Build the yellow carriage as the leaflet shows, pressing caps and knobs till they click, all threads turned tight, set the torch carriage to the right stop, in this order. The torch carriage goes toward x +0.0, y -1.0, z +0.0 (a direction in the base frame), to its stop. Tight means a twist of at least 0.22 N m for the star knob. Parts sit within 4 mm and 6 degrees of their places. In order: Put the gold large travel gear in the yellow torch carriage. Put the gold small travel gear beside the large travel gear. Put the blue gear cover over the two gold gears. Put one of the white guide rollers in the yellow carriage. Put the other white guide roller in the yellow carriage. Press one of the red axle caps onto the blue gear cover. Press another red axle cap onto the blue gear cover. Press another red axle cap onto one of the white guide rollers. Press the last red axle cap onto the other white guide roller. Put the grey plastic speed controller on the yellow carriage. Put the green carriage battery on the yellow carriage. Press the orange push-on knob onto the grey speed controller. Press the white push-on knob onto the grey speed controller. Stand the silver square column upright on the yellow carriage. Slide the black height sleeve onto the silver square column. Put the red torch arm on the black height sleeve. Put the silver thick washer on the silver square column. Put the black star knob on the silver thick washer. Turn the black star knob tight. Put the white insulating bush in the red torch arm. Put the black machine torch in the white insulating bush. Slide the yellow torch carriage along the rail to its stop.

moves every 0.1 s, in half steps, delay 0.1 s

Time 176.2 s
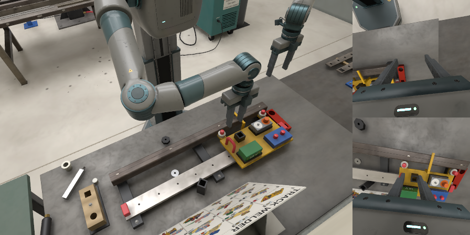C549 R543671388501600499588499548043e461611364 L607666460500600500589500547090e643575533

R368508464
R368508464
R370506463
R370508463
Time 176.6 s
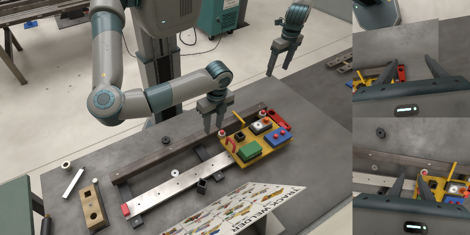C549 R521673381501600500588499548043e438610360 L607666460500600500589500547090e643575533

R370508463
R370508463
R370506463
R371506464
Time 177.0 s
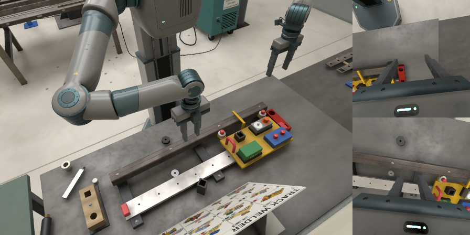C549 R497675373501600500588499548043e409607361 L607666460500600500589500547090e643575533

R370508463
R370508463
R370506463
R371506464
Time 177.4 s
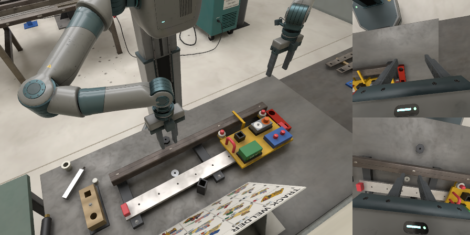C549 R478676368501600500588499548043e392603366 L607666460500600500589500547090e643575533

R373506463
R371508464
R371508464
R371506464498502501500
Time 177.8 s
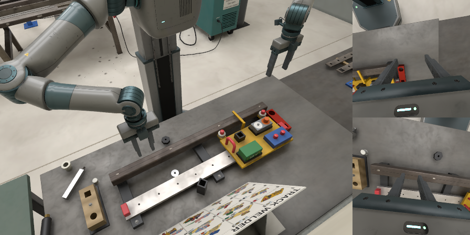C549 R456677361501600500588499548043e373596374 L607666460500600500589500547090e643575533

R371506464
R372506462
R370508463
R373510463
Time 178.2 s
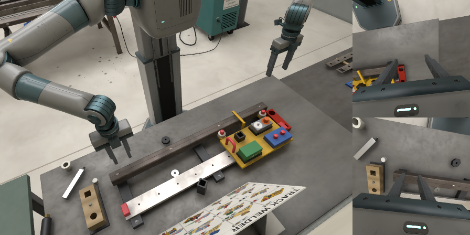C549 R434679354500600500588500547043e358587385 L607666459500600500589500547090e643575533

R377524465
R386544468
R411566475
R437580484
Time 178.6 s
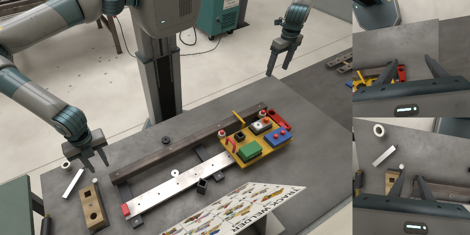C549 R411684347501600500588500547043e349581394 L607666460500600500589500547090e643575533

R464576491
R482562496
R493538500
hold
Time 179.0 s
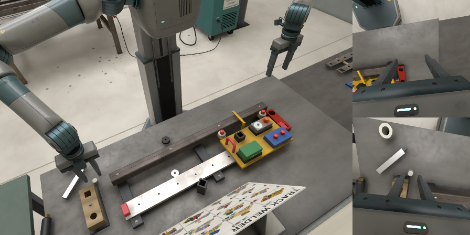C549 R405697345500600500588500547043e350584393 L607666459500600500589500547090e643575533

hold
R501498502500500500500
hold
hold
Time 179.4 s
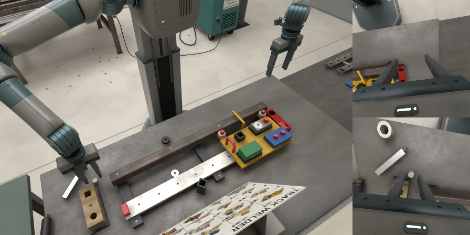C549 R404698345500600500588500547043e350585393 L607666459500600500589500547090e643575533

hold
hold
R497512502
R497528502
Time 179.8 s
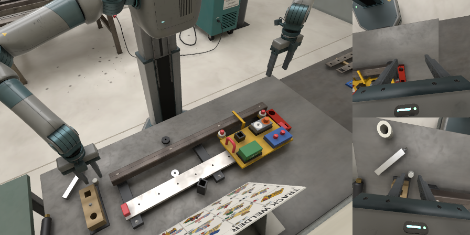C549 R404698345500600500588500547043e350585393 L607666459500600500589500547090e643575533

R495538503
R497538502
R498528501
R498516501
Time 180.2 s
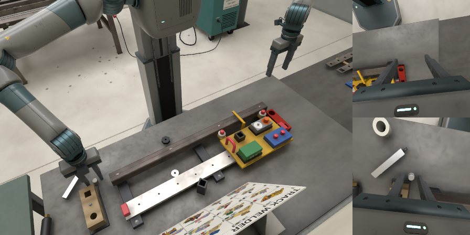C549 R404705345500600500588500547043e352587392 L607666459500600500589500547090e643575533

R500506503
hold
hold
R501498502500500500460
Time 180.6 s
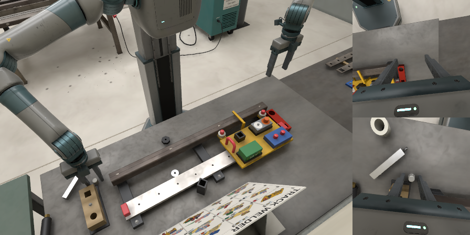C549 R404706345500600500588500547043e352588391 L607666459500600500589500547090e643575533

R501498502501500502460
R501498502500500500471
hold
hold
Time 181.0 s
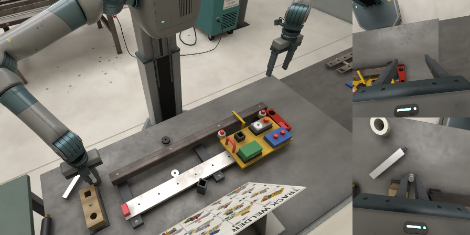C549 R404706345500600500588500547020e352589391 L607666459500600500589500547090e643575533

hold
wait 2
R498484501
R500466503
R504438502
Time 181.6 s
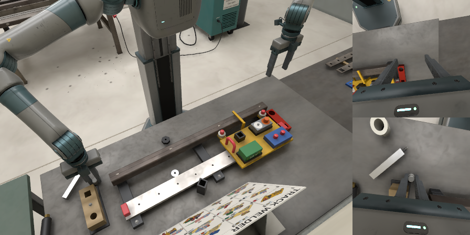C549 R404706345500600500588500547020e352588391 L607666459500600500589500547090e643575533

R511418505500502500500
R529400509
R546394516
R573402524
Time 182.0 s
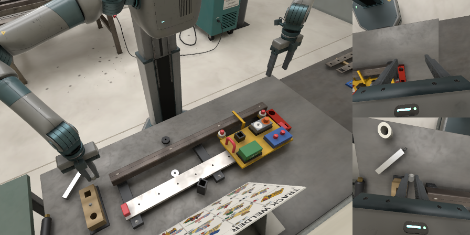C549 R407691346500600499589500546020e349582394 L607666459500600500589500547090e643575533

R595420530
R613446535e540522456
R623468538
R627484537500502500500
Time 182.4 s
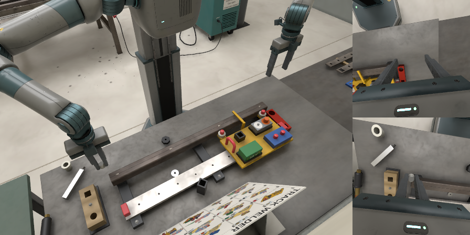C549 R423679351500600500589500546020e354584389 L607666459500600500589500547090e643575533

R628492538
R631494539
R631494539
R630494540e601550435
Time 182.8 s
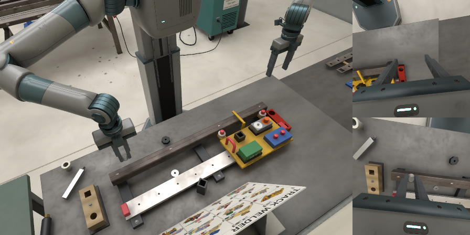C549 R445677357500600500589500545020e367593378 L607666459500600500589500547090e643575533

R628496538
R628496538
R630496540502502499500
R630494540
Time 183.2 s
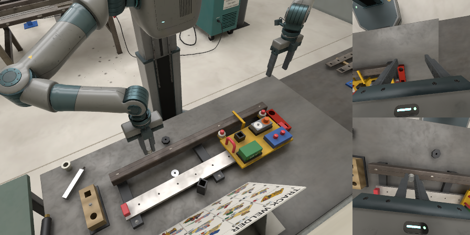C549 R467677364500600500589500545020e386601368 L607666459500600500589500547090e643575533

R630494540
R628494538499500498500
R628496538
R628496538
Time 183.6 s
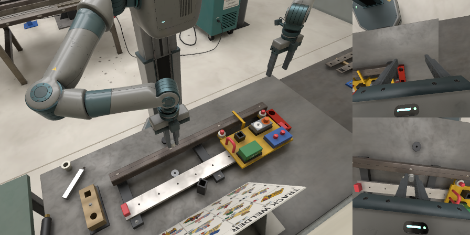C549 R490676370500600500590500544020e408608362 L607666459500600500589500547090e643575533

R628496538
R628494538499502498500
R628494538
R628494538
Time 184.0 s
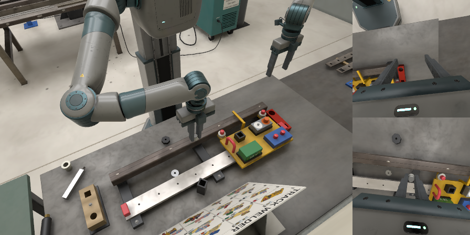C549 R509676376500600500590500544020e426611360 L607666460500600500589500547090e643575533

R628494538
R628494538
R628494538
R627496540499502498500
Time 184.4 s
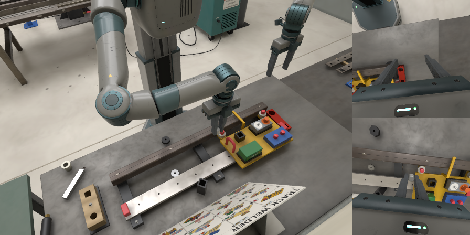C549 R534675383500600500590500544020e455613363 L608666460500600500589500547090e643575533

R626496538
R627494537
R626494535
R619498535
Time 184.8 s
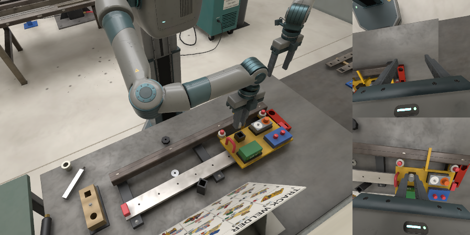C549 R557675389499600500590501543020e477611370 L608666460500600500589500547090e643575533

R607504532
R576516524
R545528515
R518526504
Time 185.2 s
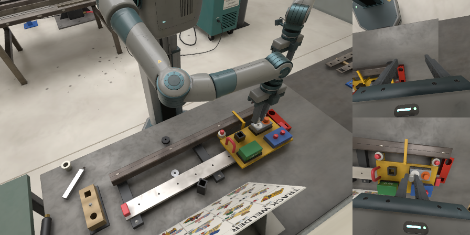C549 R574677395499600500590501543020e491610378 L608666460500600500589500547090e643575533

hold
hold
hold
hold
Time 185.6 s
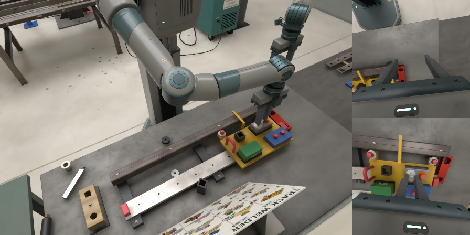C549 R575679395500600500590500543020e491611379 L607666459500600500589500546090e643575533

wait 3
R496498501
hold
R496498501
hold
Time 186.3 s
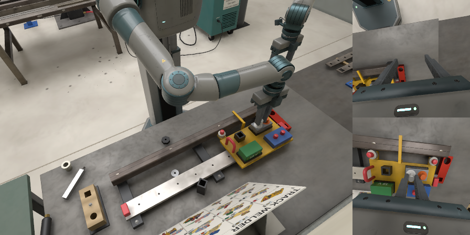C549 R575679395500600499590500543020e491611379 L607666460500600500589500547090e643575533

hold
R494500502500502500500
R492502503
R492504503
R494504502
R497508502e504512509
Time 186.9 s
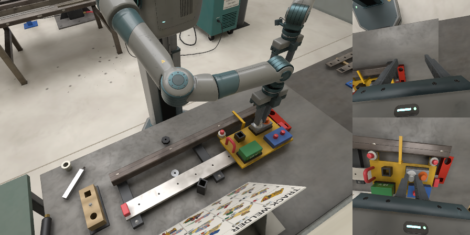C549 R575680395500600499591500542020e491612378 L607666460500600500589500547090e643575533

R498510501
R498514501
R498514501
R497514500
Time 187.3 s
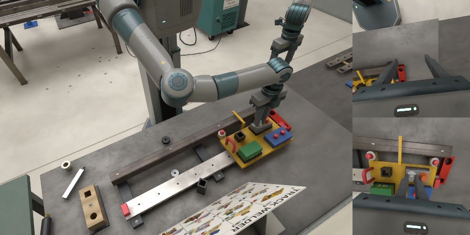C549 R575682395500600500591500542020e491613379 L607666460500600500589500547090e643575533

R497510500
R497510500
R496516501
hold
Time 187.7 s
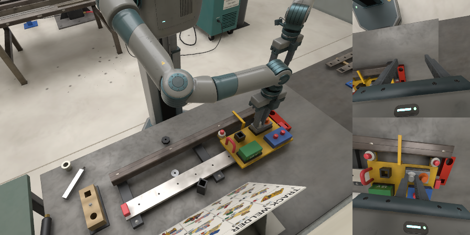C549 R575683395500600500591500542020e491614380 L607666460500600500589500547090e643575533

R496514501
R497504500
R497496500
R497494500
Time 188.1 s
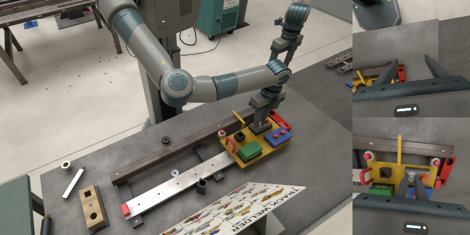C549 R575684395500600499591500542020e491614380 L607666460500600500589500547090e643575533

hold
R496494501500500500500
hold
hold
hold
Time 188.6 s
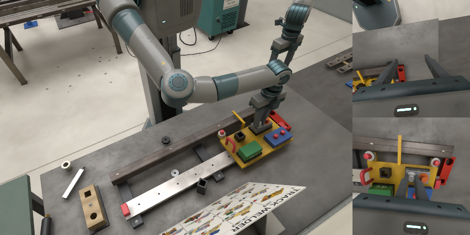C549 R575683395500600500591500542020e490614380 L608666460500600500589500547090e643575533

hold
R497498500
R497498500500500500511
hold
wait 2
